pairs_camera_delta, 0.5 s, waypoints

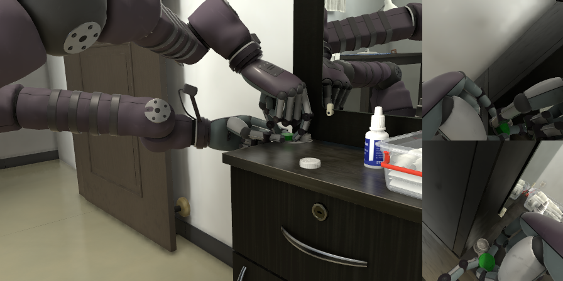R 143 -12 737, 17 91 39, 81 9 -58, 10, tips 19 24 139, 14 61 139, 7 38 65, -9 36 57, -23 36 51. L 140 -9 751, 85 21 -49, -53 19 -83, 13, tips 16 -17 140, 16 -53 139, 7 -37 65, -10 -37 57, -23 -35 52. Camera 789, -4 -98 -21

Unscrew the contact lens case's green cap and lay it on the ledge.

R: position x=+1 y=+1 z=+4 rotation rx=+0.0 ry=-0.1 rz=+0.2 grip=-10 thumb thumb_x=-2 thumb_y=+42 thumb_z=-18 index index_x=+7 index_y=-42 index_z=-24 middle middle_x=+0 middle_y=+0 middle_z=+0 ring ring_x=+0 ring_y=+0 ring_z=+0 little little_x=+0 little_y=-1 little_z=+1 | L: position x=+5 y=+0 z=+1 rotation rx=-0.2 ry=-5.3 rz=-1.1 grip=-13 thumb thumb_x=+4 thumb_y=-50 thumb_z=-19 index index_x=+6 index_y=+34 index_z=-22 middle middle_x=+0 middle_y=+0 middle_z=+0 ring ring_x=+0 ring_y=+1 ring_z=+0 little little_x=+0 little_y=+0 little_z=+0
